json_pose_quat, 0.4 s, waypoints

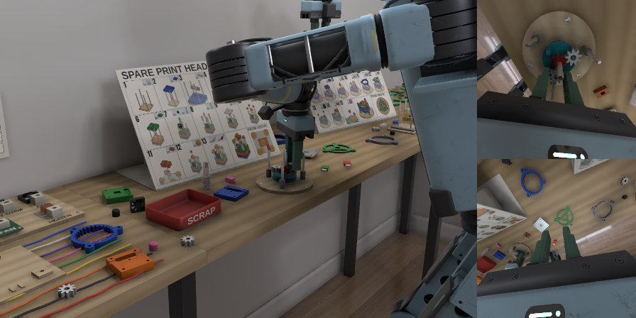R 401 -364 298, 1 0 -100, -57 -82 -1, 23. L 355 -13 51, 0 0 -100, 68 -74 0, 25. Base. Camera -1 1096 429, 39 -87 -30, -91 -41 0
{"right": {"position": [0.401, -0.364, 0.298], "rotation": [0.002, -0.955, 0.296, -0.002], "gripper": 0.023}, "left": {"position": [0.355, -0.013, 0.051], "rotation": [0.001, -0.932, -0.363, -0.002], "gripper": 0.025}, "base": [0.000, 0.000, 0.000]}

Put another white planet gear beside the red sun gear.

{"left": {"position": [0.354, -0.013, 0.042], "gripper": 0.000}}
